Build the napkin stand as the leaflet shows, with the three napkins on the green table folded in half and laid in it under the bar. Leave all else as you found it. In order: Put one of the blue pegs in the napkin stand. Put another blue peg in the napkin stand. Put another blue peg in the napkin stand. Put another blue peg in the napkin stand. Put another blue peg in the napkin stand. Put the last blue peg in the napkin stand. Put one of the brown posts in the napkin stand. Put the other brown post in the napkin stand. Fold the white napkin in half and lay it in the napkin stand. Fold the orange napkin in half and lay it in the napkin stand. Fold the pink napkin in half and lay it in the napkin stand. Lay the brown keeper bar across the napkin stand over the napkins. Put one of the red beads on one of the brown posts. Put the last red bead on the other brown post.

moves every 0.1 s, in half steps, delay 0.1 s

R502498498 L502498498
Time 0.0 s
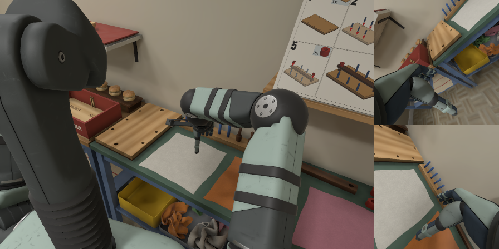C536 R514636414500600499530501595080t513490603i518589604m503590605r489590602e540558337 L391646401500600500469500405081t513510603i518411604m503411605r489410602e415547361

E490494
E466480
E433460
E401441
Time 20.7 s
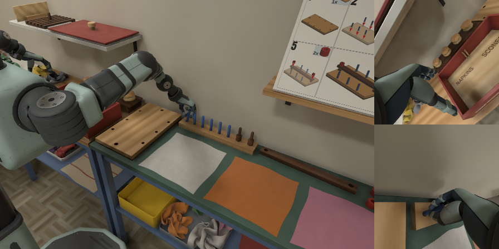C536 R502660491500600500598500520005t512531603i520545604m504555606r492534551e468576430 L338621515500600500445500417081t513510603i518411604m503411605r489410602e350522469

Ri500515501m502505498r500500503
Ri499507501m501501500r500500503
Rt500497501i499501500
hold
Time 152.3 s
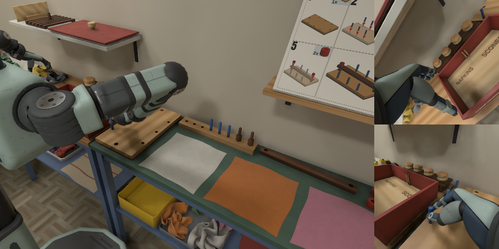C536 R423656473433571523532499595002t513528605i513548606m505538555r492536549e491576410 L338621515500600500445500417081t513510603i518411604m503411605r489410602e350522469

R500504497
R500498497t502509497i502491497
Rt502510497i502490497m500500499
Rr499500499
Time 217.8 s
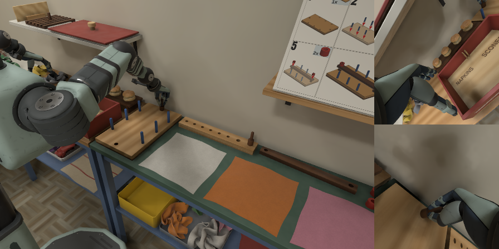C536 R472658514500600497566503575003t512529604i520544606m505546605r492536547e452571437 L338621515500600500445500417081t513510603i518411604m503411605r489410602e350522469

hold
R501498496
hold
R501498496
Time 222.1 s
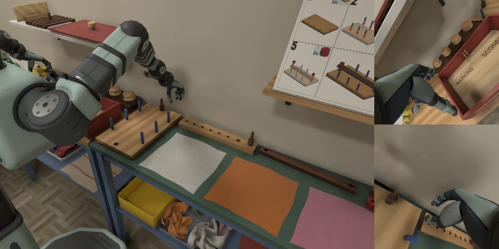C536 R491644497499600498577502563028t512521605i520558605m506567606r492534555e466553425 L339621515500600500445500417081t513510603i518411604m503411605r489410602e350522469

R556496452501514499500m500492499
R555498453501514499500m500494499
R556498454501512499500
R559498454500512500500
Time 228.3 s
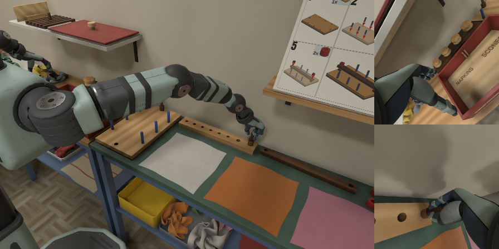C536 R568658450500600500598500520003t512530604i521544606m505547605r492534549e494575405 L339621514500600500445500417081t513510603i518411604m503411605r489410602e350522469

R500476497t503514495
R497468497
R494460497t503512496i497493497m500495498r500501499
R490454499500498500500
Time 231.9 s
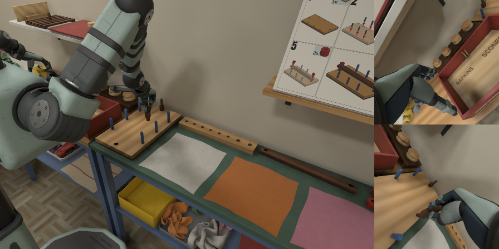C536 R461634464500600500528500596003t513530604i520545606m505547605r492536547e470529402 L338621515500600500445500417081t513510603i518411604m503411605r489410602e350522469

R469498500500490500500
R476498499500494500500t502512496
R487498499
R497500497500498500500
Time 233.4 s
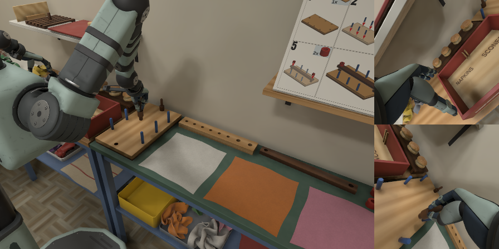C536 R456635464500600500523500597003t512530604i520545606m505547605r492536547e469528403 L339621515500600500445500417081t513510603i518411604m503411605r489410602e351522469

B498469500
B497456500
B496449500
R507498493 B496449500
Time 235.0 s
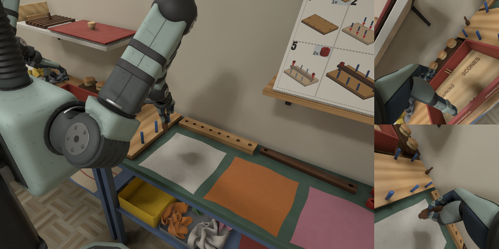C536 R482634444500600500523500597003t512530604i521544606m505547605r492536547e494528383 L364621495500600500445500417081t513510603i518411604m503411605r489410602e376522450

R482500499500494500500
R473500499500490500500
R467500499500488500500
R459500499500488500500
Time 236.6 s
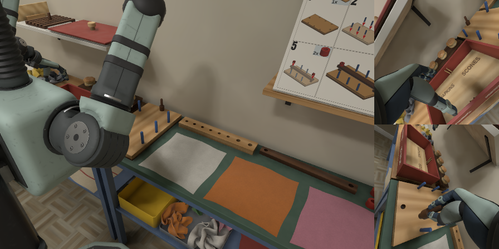C536 R439637447500600499475501597003t512530604i521544606m505547605r492536547e476531398 L364621495500600500445500417081t513510603i518411604m503411605r489410602e376522450

R458518500501482499500
R472526500500488500500
R482530499
R493530499500498500500
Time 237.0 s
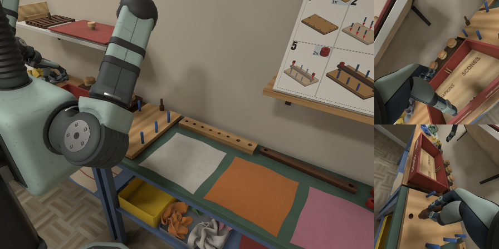C536 R431642447500600500464500593003t512530604i521544606m505547605r492536547e473535403 L364621495500600500445500417081t513510603i518411604m503411605r489410602e376522450

R499526499
R500518497
R500508497
hold
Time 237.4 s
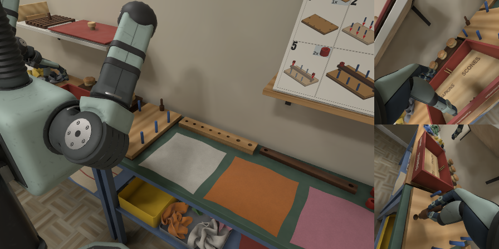C536 R430648447500600500463500593003t512530604i521544606m505547605r492536547e472539406 L364621495500600500445500417081t513510603i518411604m503411605r489410602e376522449

R501500496
Ri497491496
hold
hold
R501504499500500503500
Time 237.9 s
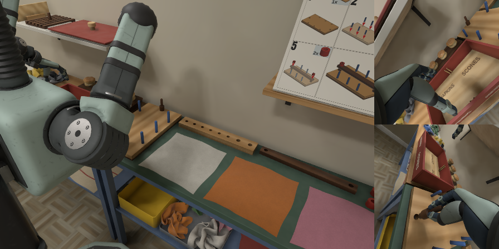C536 R430648447500600500463500593003t512530604i520544606m505547605r492536547e472539406 L364621495500600500445500417081t513510603i518411604m503411605r489410602e376522449

R501508499
R503508497500500503500
R503508497501500504500
R503508497500500506500
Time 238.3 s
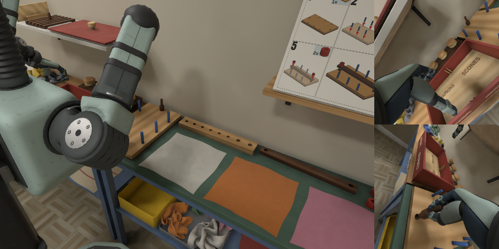C536 R431650447498600500463500593003t512530604i520544606m505547605r492536547e474541407 L364621495500600500445500417081t513510603i518411604m503411605r489410602e376522450

R501508496
R503508497500500503500
R501508499
R500508497
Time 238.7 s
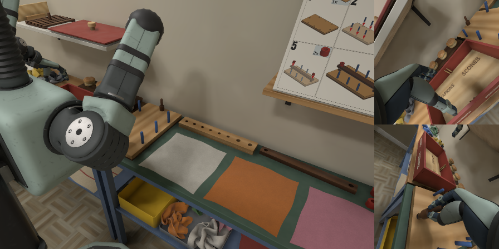C536 R431652447495600499463499593003t512530604i520544606m505547605r492536547e476544408 L364621495500600500445500417081t513510603i518411604m503411605r489410602e376522450

R500508497
R500506497
R500504497
R500504497
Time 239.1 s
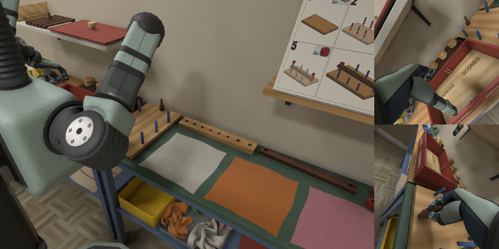C536 R431653447495600500463499593003t512530604i520544606m505547605r492536547e476545408 L364621495500600500445500417081t513510603i518411604m503411605r489410602e376522450

R500504497
R503504497
R503504497
R500506497t503515495i497490496
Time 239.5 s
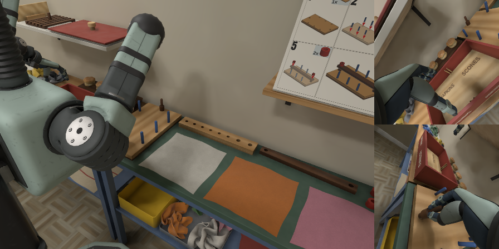C536 R431654447495600500463498593002t512530604i520544606m505547605r492536547e476546409 L364621495500600500445500417081t513510603i518411604m503411605r489410602e376522450

R500498497t503517494m500493497
hold
Ri497489495
Rt503516494
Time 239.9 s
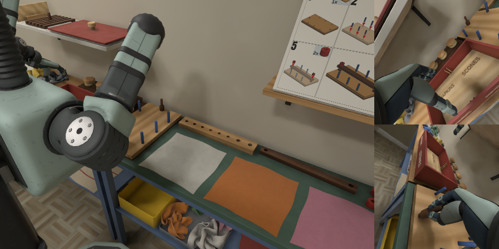C536 R431654447495600500463499593002t512530604i520545606m505547605r492536547e476546409 L364621495500600500445500417081t513510603i518411604m503411605r489410602e376522450

hold
hold
hold
R500498497
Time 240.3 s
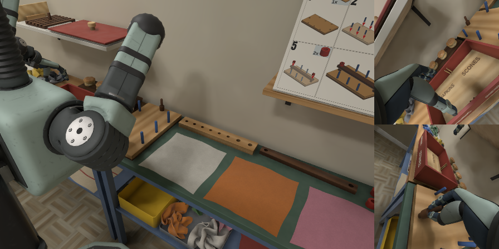C536 R431654447495600500463499593002t512530604i520544606m505547605r492536547e476545409 L364621495500600500445500417081t513510603i518411604m503411605r489410602e376522449

R501496499
R501496501
hold
R501500499
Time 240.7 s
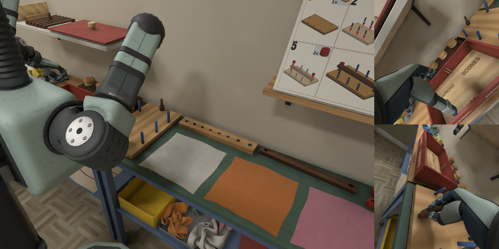C536 R431654448495600500463499593002t512530604i520544606m505547605r492536547e476545409 L364621495500600500445500417081t513510603i518411604m503411605r489410602e376522449

R500504497
R500504497
R500504497
R500504497
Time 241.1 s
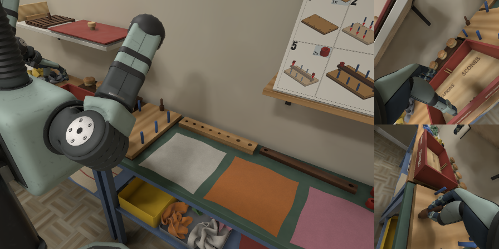C536 R431655448495600500463499593002t512530604i520544606m505547605r492536547e476546409 L364621495500600500445500417081t513510603i518411604m503411605r489410602e376522449

R500506497
R500506497
R500508497
R500508497t504516494
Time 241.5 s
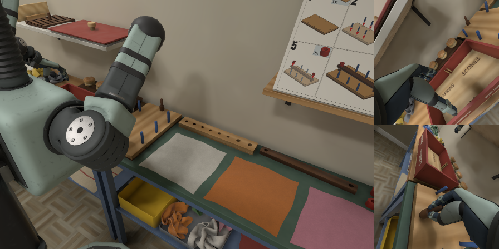C536 R431657448495600500463499593002t512530604i520544606m505547605r492536547e476548410 L364621495500600500445500417081t513510603i518411604m503411605r489410602e376522449

R500508497
R500506497
R501506499
R501504499
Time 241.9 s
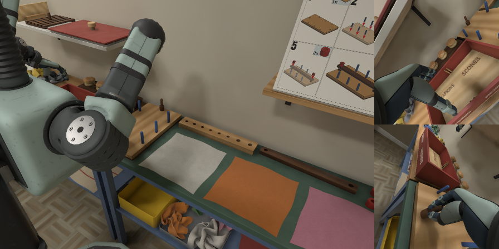C536 R431658448495600500463499593002t512530604i520544606m505547605r492536547e476549411 L364621495500600500445500417081t513510603i518411604m503411605r489410602e376522449

R500504497
R500504497
R500498497
hold
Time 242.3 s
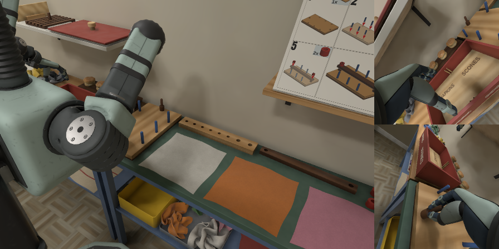C536 R431658448495600500463499593002t512530604i520544606m505547605r492536547e476549411 L364621495500600500445500417081t513510603i518411604m503411605r489410602e376522450

R501500499
hold
hold
hold
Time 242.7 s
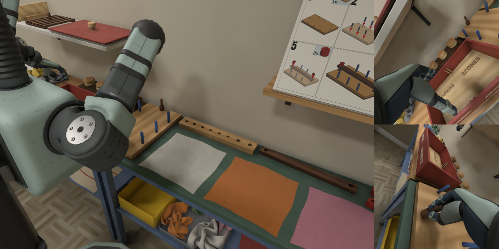C536 R431659448495600500463499593002t512530604i520544606m505547605r492536547e476549411 L364621495500600500445500417081t513510603i518411604m503411605r489410602e376522450

Rt504515495i497490496 Lt500499500i500501500m500501500r500501500
Rt502507498i499496498m500497498 Lt500496501i500504501m500504500r500504500
Rt500499500i501500500m500501500 Lt500493501i500507501m500508500r500508500
Ri500501500 Lt500491501i500509501m500510500r500510500
Rt500499500m500501500 Lt500489500i500510500m500511500r500510500
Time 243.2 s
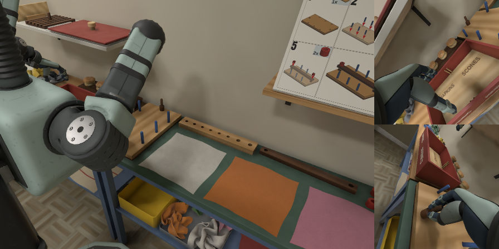C536 R431659448495600500463499593005t512529604i521545606m505548605r492536547e476549411 L364621495500600500445500417076t513505604i518417605m503416605r490416602e376522450

Ri499501500m500501500 Lt500489500i500510500m500511500r500510500
Rt500498500i500502500m500502500 Lt500494500i500502500m500502500r500505500
Rt500495500i500507500m500506500r500499501 Lt500499500i500500499m500501500r500501500
Rt501491500i501513499m500510500r500499504 Lt500498500i500502500m500502500r500502500
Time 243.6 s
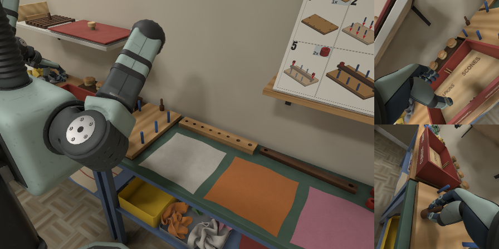C536 R431659448495600500463499593008t512527605i520547606m505550605r492536547e476549411 L364621495500600500445500417056t513494605i518426606m503426605r490426602e376522450

Rt501489500i499513499m500511500r500498506 Lt500490500i500505500r500503500
Rt501489500i499512500m500511500r500499506 Lt499500500i500501500m500501500r500501500
Rt500489500i499511500m500510500r500500504 Lt499500500i500502500m500502500r500502500
Rt500490500i500510500m500509500r500500503 Lt500503500r500501500
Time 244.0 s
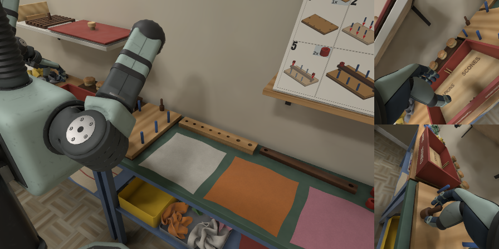C536 R431659448495600500463499593034t513515605i520562605m505563605r492534553e476549411 L364621495500600500445500417050t513491605i518428605m503428605r490428602e376522449

Rt500494500m500506500
hold
hold
hold
hold
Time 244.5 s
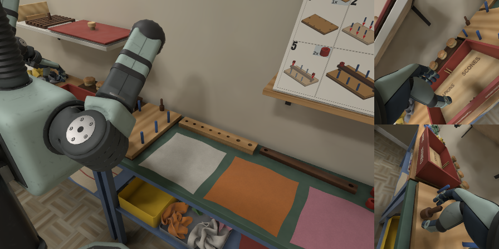C536 R431659448495600500463499593049t512508605i520570605m505570605r492534555e476549411 L364621495500600500445500417050t513492605i518430605m503429605r490429602e376522449

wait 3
R500492497 L504500496500502500500
R500484497 L511500494500506500500
R501474496 L518502490500510500500
R501466496 L525504489500514500500
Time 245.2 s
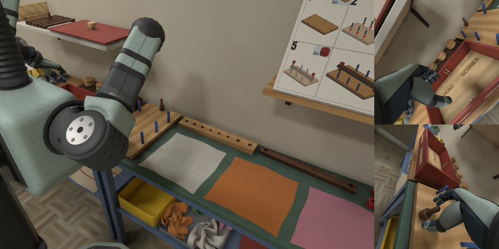C536 R431656448495600500463499593049t512508605i520571605m505570605r492534555e476547409 L366622494500600500441500419050t513492605i518430605m503429605r490429602e376522450

R500456497 L532506487500518500500
R501446499 L537506486500522500500
R517450500500496500500 L544508481500526500500
R540460500500492500500 L551510480500528500500
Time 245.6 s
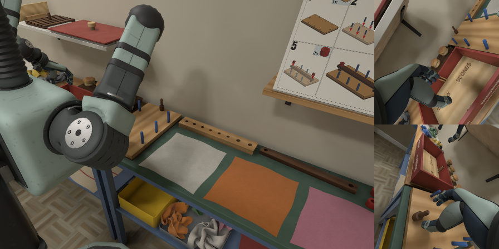C536 R432645448495600500462498593049t512508605i520571605m505570605r492534555e478538404 L374624492500600500429500430050t513492605i518430605m503429605r490429602e379523450

R559478500500488500500 L556512480500530500500
R568492502501486499500 L558512478500532500500
R571500505500486497500 L556512477501532499500
R569502504500486497500 L554510477500530497500
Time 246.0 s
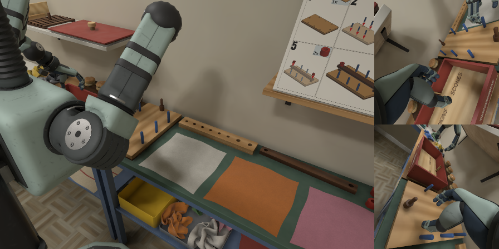C536 R447643449496600499453499588049t512508605i520571605m505570605r492534555e489537397 L387627487500600500414500449050t513492605i518430605m503429605r490429602e383525451

R569500504500486497500 L554510474499530499500
R571500502500486497500 L554510471500530500500e538514501
R571502502501486499500 L555510467500528500500
R572502504501486499500 L555508464500528500500
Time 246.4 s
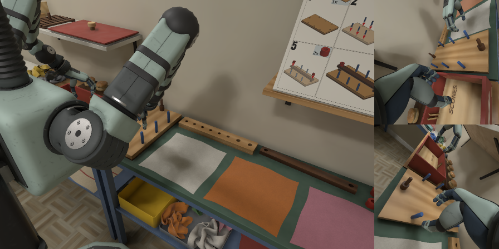C536 R462643450498600499444499583049t512508605i520571605m505570605r492534555e499540392 L399630482500600500405500469050t513492605i518430605m503429605r490429602e390527451

R569502504500486497500 L555508461500528500500
R568504502500486497500 L553508460500528500500
R569508504501486499500 L553508457500528500500
R569510504501486499500 L553508454500526497500
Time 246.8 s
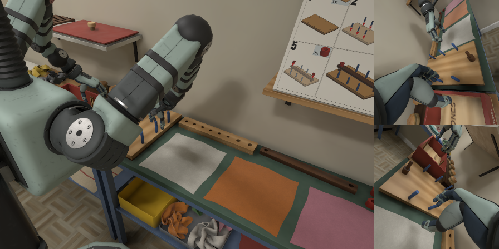C536 R478644452499600500435500576049t512508605i520571605m505570605r492534555e505543388 L411632473499600500400499491050t513492605i518430605m503429605r490429602e398528448

R568512502501486499500 L553506454500526497500
R566516504501486499500 L552506453500526500500
R566518504500486500500 L552508453500524500500e523498480
R566522504499486499500 L552508453500524500500e501492487
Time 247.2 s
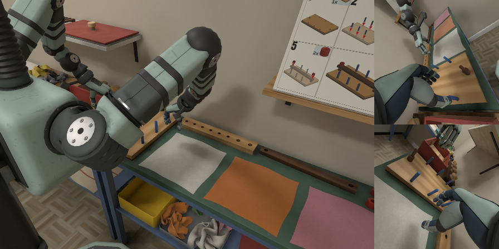C536 R493648453499600500427499568049t512508605i520571605m505570605r492534555e510549388 L423634463500600500401500510050t513492605i518430605m503429605r490429602e404529443

R564524504500486497500 L553508452500524500500e497490492
R562522505501486499500 L553508452500524500500e506496491
R562522502500488500500 L555508450500522500500e513502490
R559522502500488500500 L558510447500520500500e510504493
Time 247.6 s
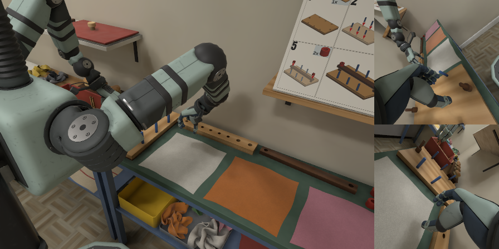C536 R508653454500600500420500560049t512508605i520571605m505570605r492534555e513559389 L436636452499600500404499528050t513492605i518430605m503429605r490429602e405527440

R547526501500490500500 L559512446500518497500e506506500
R531534500500494500500 L558512447500516497500e507510504
R516536501501496499500 L556514446500514500500e507512510
R504534501 L559516443500514500500e513516510
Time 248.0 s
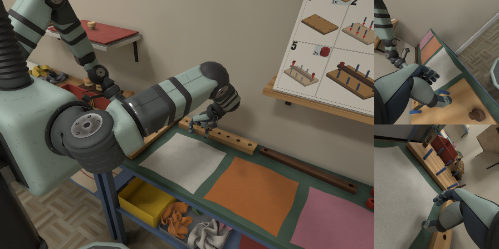C536 R516661454500600500417500555049t512508605i520571605m505570605r492534555e515570391 L450639440500600500408500540050t513492605i518430605m503429605r490429602e407528440

R497528500 L562516443500512500500e521522507
R496520499 L562516443500510500500e524526510
R499510499 L562516443501510499500e527530510
L560520444501510499500e527536513
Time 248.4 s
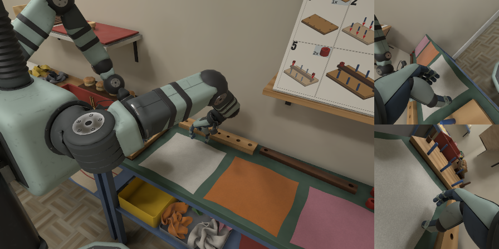C536 R516665455500600500416500555049t512508605i520571605m505570605r492534555e515574392 L464643428499600500412499548050t513492605i518430605m503429605r490429602e412533442

L559524446499508499500e527548521
R496498499 L560528447499508499500e531556522
L558532453501506499500e535560515
L555538459501506499500e535566513
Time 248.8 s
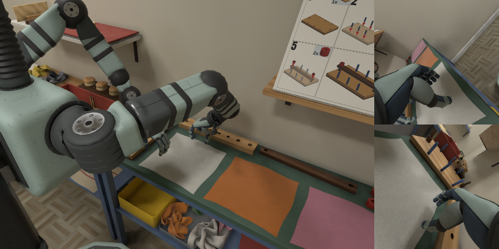C536 R516666455500600500417500555049t512508605i520571605m505570605r492534555e515574392 L478650417500600500415500553050t513492605i518430605m503429605r490429602e419545445

L545542466e530572515
L532544476e521570518
L515544487500502500500e513566521
L503540494e506556520
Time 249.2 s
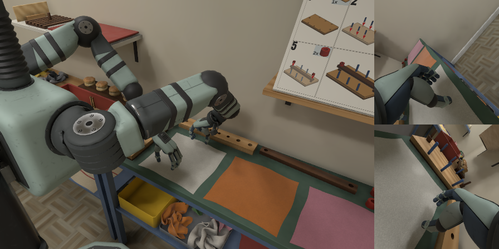C536 R516666455500600500417500555049t512508605i520571605m505570605r492534555e515574392 L486660411499600500416499555050t513492605i518430605m503429605r490429602e424559449

L499534499e502544516
L499524499
L497512500
hold
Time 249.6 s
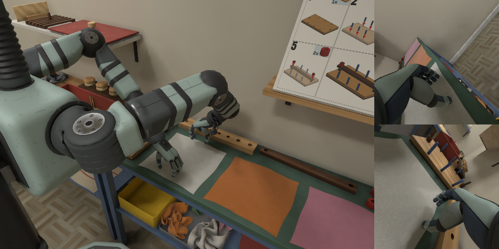C536 R516666455500600500417500555049t512508605i520571605m505570605r492534555e515574392 L486665411499600500417499555050t513492605i518430605m503429605r490429602e425566450

hold
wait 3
R494498500 L496498499
hold
hold
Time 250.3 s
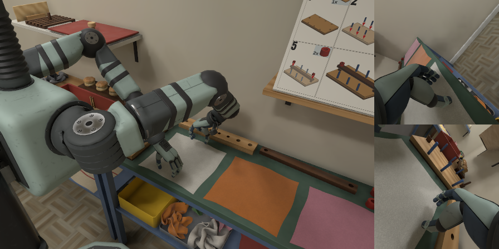C536 R515666455500600500417500555049t512508605i520571605m505570605r492534555e515574392 L486665411499600500417499555050t513492605i518430605m503429605r490429602e424566450

L497498500
hold
R497498500
R496502501 L497502503
R494506503 L499504507
R496512504 L500508508
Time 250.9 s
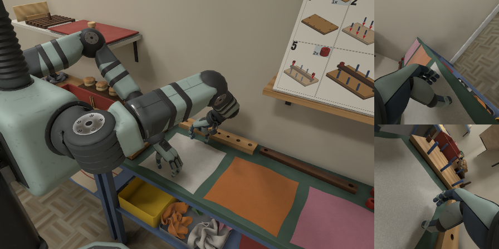C536 R515666455500600500417500555049t512508605i520571605m505570605r492534555e515575392 L486666411499600500417499555050t513492605i518430605m503429605r490429602e424566451

R497514506 L500512508
R496514504 L499512504
R496514501 L499512501
R497510500500500500500 L497508500
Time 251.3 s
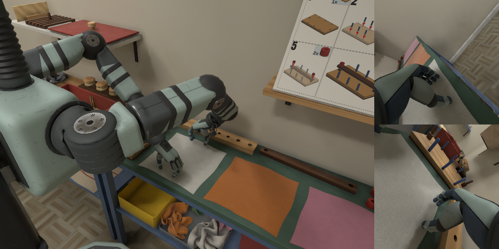C536 R515670456500600500417500555049t512508605i520571605m505570605r492534555e514578393 L486668413499600500417499555050t513492605i518430605m503429605r490429602e425569451

R497506497 L496504499
L499502499
L499500499
hold
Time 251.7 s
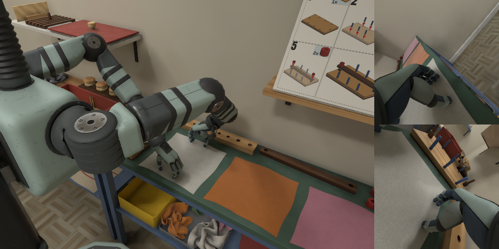C536 R515671456500600500416500555049t512508605i520571605m505570605r492534555e514580393 L486670413499600500417499555050t513492605i518430605m503429605r490429602e425569451

hold
R497498500 L497500500
R497500500 L497502500
R496504499 L497504500
R496506499 L497506500
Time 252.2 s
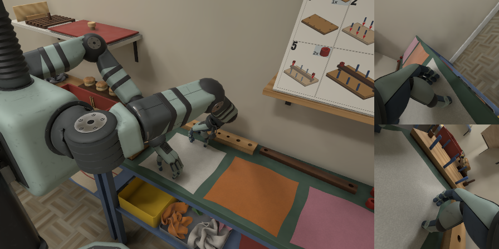C536 R515671456500600500417500555050t513508605i520571605m505570605r492534555e514580394 L486670413499600500417499555050t513492605i518430605m503429605r490429602e425570451

R497506497 L499506499
L497506500
L497508500500500500500t500499500
Rt500501500m500501500
Li500499500
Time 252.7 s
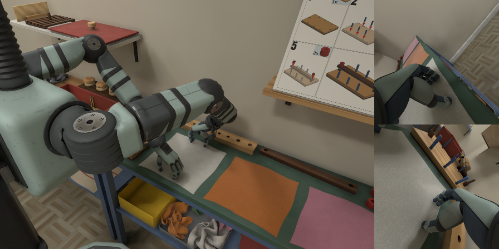C536 R515671456500600501416500555050t512507604i520571605m505570605r492534555e514580394 L486671413500600500417500555050t512493605i518430605m503430605r490429602e425570451

Rm500502501 Lt500498500m500498501
hold
Rt500503500i500497500m500498500 Lt500497500i500502500m500502501r500502500
Rt500505500i500495500m500495500 L496506501t500495500i500505500m500505500r500505500
Ri500495500
Ri500495500 Li500505500m500505500r500505500
Ri500495500m500495500 Lt500499500i500505500m500501500r500505500
Rt500505500i500495500 Li500505500r500505500
